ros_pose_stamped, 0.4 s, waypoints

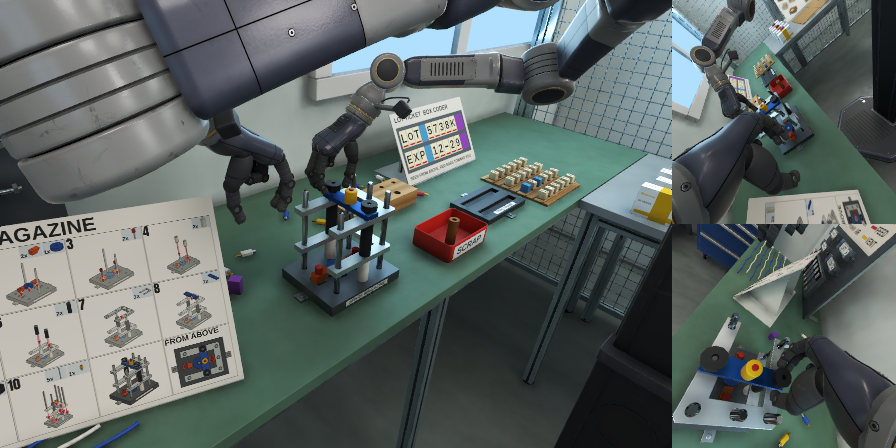R 483 -2 201, -1 -1 -100, 24 97 -1, 36, tips 15 21 124, 24 72 125, 6 73 125, -10 40 66, -22 39 59. L 368 247 281, 0 0 -100, 1 100 0, 50, tips 16 -15 124, 23 -79 125, 6 -79 125, -10 -40 66, -22 -39 60. Base. Camera -126 557 608, 62 -58 -52, -66 -75 5
right_pose: {position: {x: 0.4834, y: -0.0025, z: 0.2011}, orientation: {x: -0.123, y: -0.992, z: 0.006, w: 0.002}}
right_gripper: {position: 0.0365}
right_thumb: {thumb_x: 0.0148, thumb_y: 0.0210, thumb_z: 0.1244}
right_index: {index_x: 0.0241, index_y: 0.0724, index_z: 0.1255}
right_middle: {middle_x: 0.0059, middle_y: 0.0726, middle_z: 0.1252}
right_ring: {ring_x: -0.0098, ring_y: 0.0402, ring_z: 0.0658}
right_little: {little_x: -0.0215, little_y: 0.0393, little_z: 0.0594}
left_pose: {position: {x: 0.3681, y: 0.2471, z: 0.2809}, orientation: {x: -0.006, y: -1.000, z: 0.001, w: 0.001}}
left_gripper: {position: 0.0495}
left_thumb: {thumb_x: 0.0155, thumb_y: -0.0147, thumb_z: 0.1239}
left_index: {index_x: 0.0234, index_y: -0.0792, index_z: 0.1250}
left_middle: {middle_x: 0.0060, middle_y: -0.0792, middle_z: 0.1248}
left_ring: {ring_x: -0.0102, ring_y: -0.0402, ring_z: 0.0662}
left_little: {little_x: -0.0217, little_y: -0.0387, little_z: 0.0595}
base: {forward: 0.0000, left: 0.0000, turn_left: 0.000}

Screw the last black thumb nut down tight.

right_pose: {position: {x: 0.4839, y: -0.0014, z: 0.2016}, orientation: {x: 0.296, y: -0.955, z: 0.000, w: 0.001}}
right_gripper: {position: 0.0269}
right_thumb: {thumb_x: 0.0148, thumb_y: 0.0260, thumb_z: 0.1244}
right_index: {index_x: 0.0241, index_y: 0.0674, index_z: 0.1255}
right_middle: {middle_x: 0.0059, middle_y: 0.0666, middle_z: 0.1257}
right_ring: {ring_x: -0.0098, ring_y: 0.0402, ring_z: 0.0655}
right_little: {little_x: -0.0213, little_y: 0.0393, little_z: 0.0593}
left_pose: {position: {x: 0.3681, y: 0.2476, z: 0.2809}, orientation: {x: -0.006, y: -1.000, z: 0.002, w: 0.001}}
left_gripper: {position: 0.0497}
left_thumb: {thumb_x: 0.0156, thumb_y: -0.0146, thumb_z: 0.1239}
left_index: {index_x: 0.0234, index_y: -0.0794, index_z: 0.1250}
left_middle: {middle_x: 0.0060, middle_y: -0.0793, middle_z: 0.1248}
left_ring: {ring_x: -0.0103, ring_y: -0.0403, ring_z: 0.0654}
left_little: {little_x: -0.0215, little_y: -0.0387, little_z: 0.0596}
base: {forward: 0.0000, left: -0.0001, turn_left: 0.000}
